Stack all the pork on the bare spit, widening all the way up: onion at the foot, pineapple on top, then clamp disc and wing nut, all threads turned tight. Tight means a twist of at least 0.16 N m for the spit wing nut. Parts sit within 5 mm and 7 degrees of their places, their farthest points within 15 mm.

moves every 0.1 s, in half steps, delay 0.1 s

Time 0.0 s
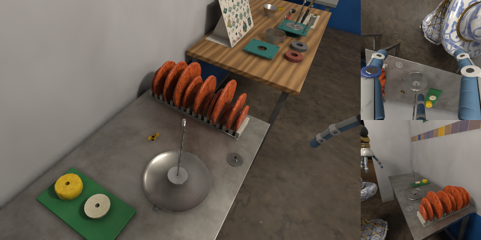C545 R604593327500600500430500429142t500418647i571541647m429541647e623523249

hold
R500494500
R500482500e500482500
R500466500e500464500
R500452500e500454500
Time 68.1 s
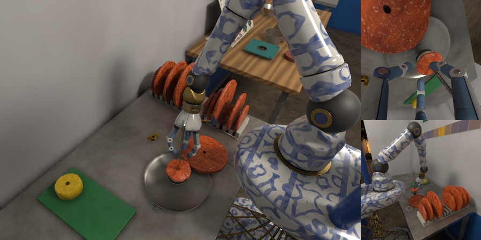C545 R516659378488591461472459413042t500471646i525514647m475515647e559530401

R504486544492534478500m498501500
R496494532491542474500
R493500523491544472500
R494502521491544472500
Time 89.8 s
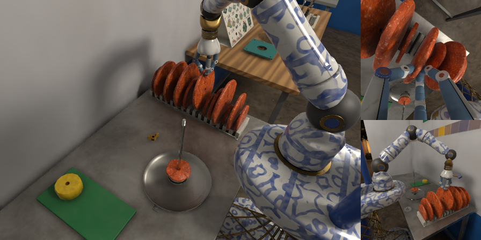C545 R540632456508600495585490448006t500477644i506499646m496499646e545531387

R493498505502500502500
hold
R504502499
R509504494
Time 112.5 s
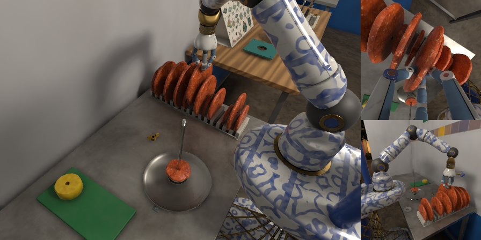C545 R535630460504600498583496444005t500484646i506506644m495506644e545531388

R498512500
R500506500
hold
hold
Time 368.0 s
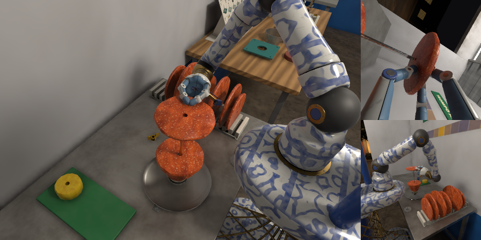C545 R516607376472486405505401513005t500484646i506506644m495506644e570545421

R502502500509500498500
R500500498515500495500
R500500498522500494500
R500502500524500494500
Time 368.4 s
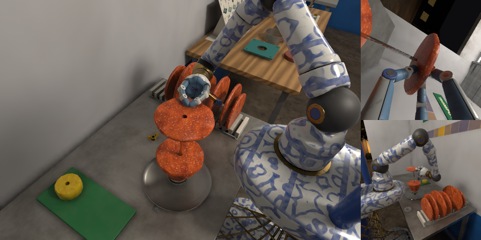C545 R516608375472492404503400508005t500484646i506506644m495506644e571543420

R500502500524500492500
R500502500524500492500
R498502500524500492500t500524486
R498502500522500494500
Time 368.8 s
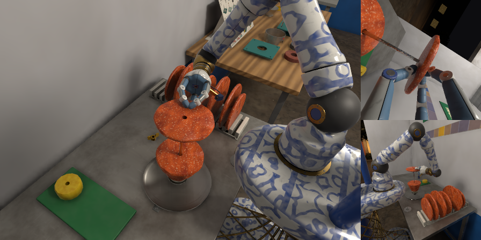C545 R516609375472509404498400491005t500484646i505506644m495506644e572535415

R500504500515500495500
R500504500509500498500
R500502502
hold
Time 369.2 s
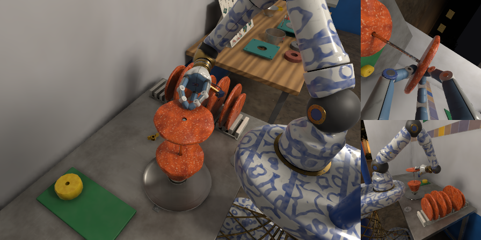C545 R516609375472519406495402481005t500483646i505506644m496506644e572530411

hold
Rt500513494i487491491m513491491
Rt500499500i499500500m501500500
Ri501500500m499500500
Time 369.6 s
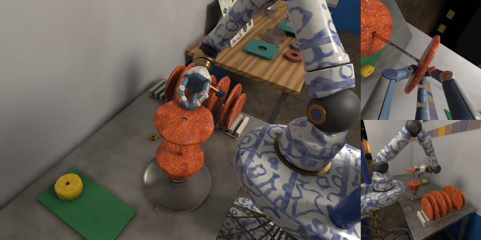C545 R516609375472520406495402481006t500483647i506506644m495506644e572530411

Rt500499500i501501500m499501500
R500500500502500500500t500499499i501501499m499501499
Rt500498499i502501499m498501499
Rt500491500i510505501m489505501
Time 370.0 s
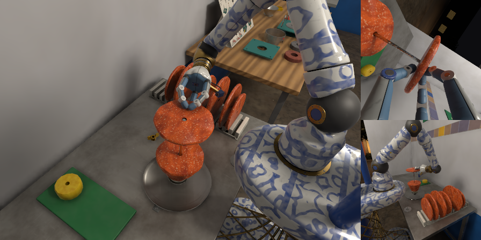C545 R516609375472521406495402480011t500480647i508507645m493508645e572530410

Rt500487500i516507502m483507502
Rt500483500i520510502m479509502
Rt500483500i520510501m480510501
Rt500482500i519510501m481510501
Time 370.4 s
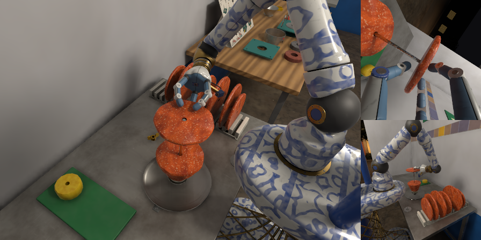C545 R516609375472521406495402480045t500465647i524515646m476515646e572530410

Rt500482500i519510500m482510500
Rt500482500i518510500m482510500
Rt500482500i517510500m483510500
Rt500485500i515508500m485508500
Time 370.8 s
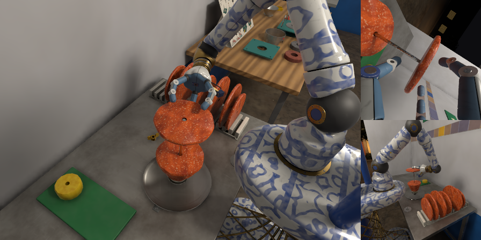C545 R516609375472521406495402480092t500443647i546527647m455527647e572530410

Rt500492500
Rt500498499
Rt500501500
hold
hold
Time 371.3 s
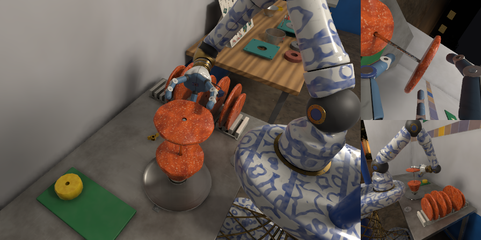C545 R516609375472521406495402480117t500433647i558533647m443533647e572530410

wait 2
R502500500502500498500
R502500502507500497500
R500500502511500496500
R500498502513500496500
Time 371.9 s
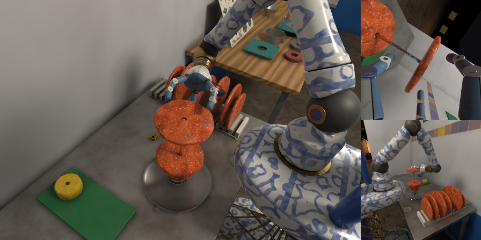C545 R516610375472524407494403477117t500433647i558533647m443533647e572529410

R500498500513500496500
R502498500515500497500
R500498500517500495500
R500498500517500495500
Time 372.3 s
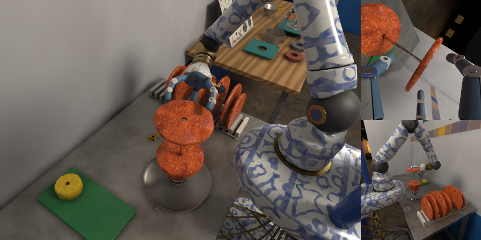C545 R516610376473534410491406467117t500433647i558533647m443533647e573525405

R500500500517500495500
R500500500518500493500
R500500500520500494500
R500498500522500494500
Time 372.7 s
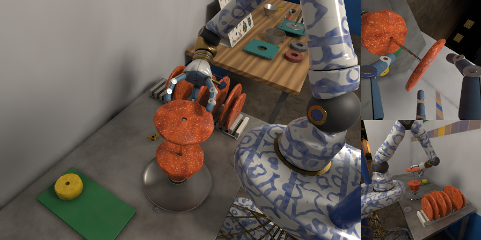C545 R516610376475546415487411456117t500433647i558533647m443533647e574520399

R500498498522500494500
R500498498522500494500
R498498498522500494500
R498498498522500494500
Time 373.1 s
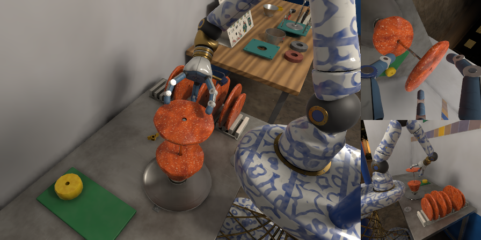C545 R516610376477560423484420442117t500433647i558533647m443533647e575515392

R499498496522500494500
R499496496522500494500
R499496496522500494500
R497496493522500494500
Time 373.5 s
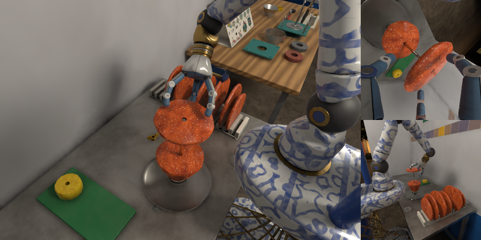C545 R516610376480572434480431431117t500433647i558533647m443533647e577511384

R497496493522500494500
R497496493522500494500
R499496494522500494500
R499496494520502494500
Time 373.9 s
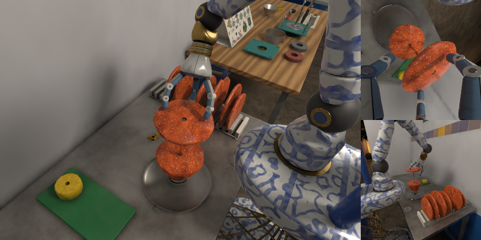C545 R515610375483582446477443421117t500433647i558533647m443533647e579508377

R498496491520500494500
R498496491518500493500
R498494491517500495500
R498494491517500495500
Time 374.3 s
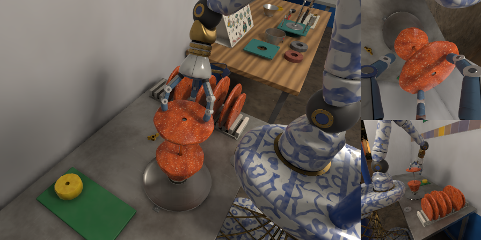C545 R515609373487590457474455414117t500433647i558533647m443533647e581506370

R496494489515500495500
R496494489515500497500
R496494491513500496500
R498496491511500496500
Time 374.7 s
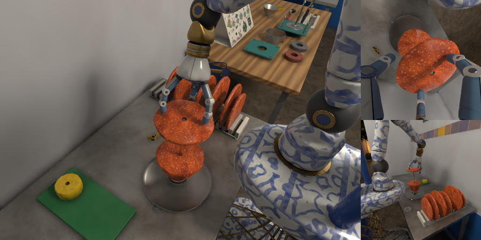C545 R514608372490594468473466410117t500433647i558533647m443533647e583504366

R497500493509500498500
R500504498
R502508500
R502514502
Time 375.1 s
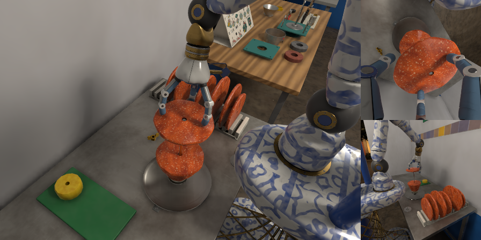C545 R514608371491596472473471408117t500433647i558533647m443533647e583504364

R502520502
R502526502i500499500
R500524502
R500520502i500497500
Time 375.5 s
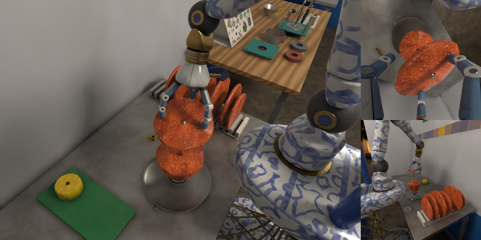C545 R514612371491596472473470408119t500433647i558536646m442536647e582505366

R500514502i500496500m499497500
Rm499496500
Ri500495501
Ri500494501m499495500
hold
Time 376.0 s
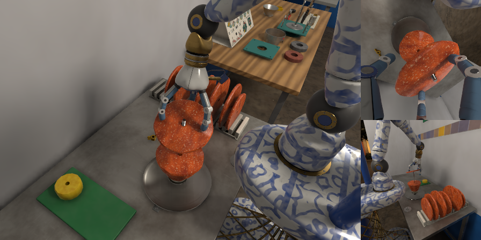C545 R514614371491595472473470408119t500433647i558536646m442536646e580505367

R502510502i500493501m499494500
R502520500
R500536500i499494501
R500556500
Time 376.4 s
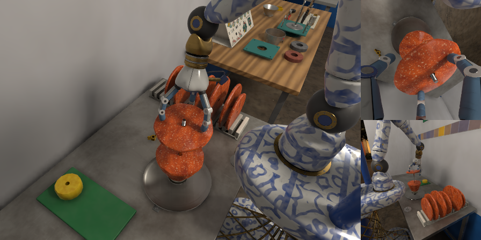C545 R514615371491595472473470408118t500433647i558534647m442534646e580505367

R500572500m500496501
R500580500
R500582500
R500580500
